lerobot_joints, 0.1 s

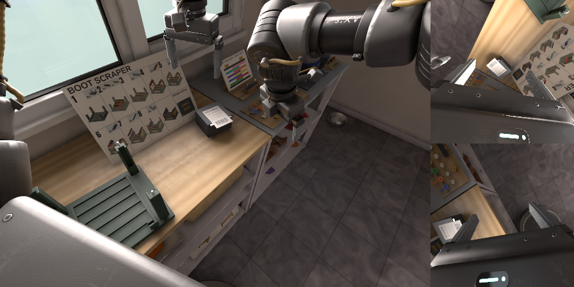R joints 115 -16 -120 69 -74 20 31, 588 16 228, 24 -19 -95, -62 -78 0, 110. L joints 134 24 -128 89 -74 40 148, 554 261 364, 0 0 -100, 0 100 0, 110. Torso joints 738. Base. Camera 123 29 631, 61 25 -76, 38 -93 0
{"right_j1.pos": 114.8, "right_j2.pos": -16.2, "right_j3.pos": -119.9, "right_j4.pos": 69.2, "right_j5.pos": -74.0, "right_j6.pos": 20.0, "right_j7.pos": 31.0, "right_grip.pos": 100, "left_j1.pos": 134.4, "left_j2.pos": 23.7, "left_j3.pos": -127.5, "left_j4.pos": 89.4, "left_j5.pos": -74.5, "left_j6.pos": 40.1, "left_j7.pos": 147.7, "left_grip.pos": 100, "t1.pos": 738.3, "forward.pos": 0.0, "left.pos": 0.0, "turn_left.pos": 0.0}

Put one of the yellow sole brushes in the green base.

{"right_j1.pos": 114.8, "right_j2.pos": -16.1, "right_j3.pos": -119.8, "right_j4.pos": 69.3, "right_j5.pos": -74.0, "right_j6.pos": 19.9, "right_j7.pos": 31.0, "right_grip.pos": 100, "left_j1.pos": 134.5, "left_j2.pos": 23.7, "left_j3.pos": -127.5, "left_j4.pos": 89.5, "left_j5.pos": -74.5, "left_j6.pos": 40.1, "left_j7.pos": 147.7, "left_grip.pos": 100, "t1.pos": 738.3, "forward.pos": 0.6, "left.pos": 0.0, "turn_left.pos": 5.0}
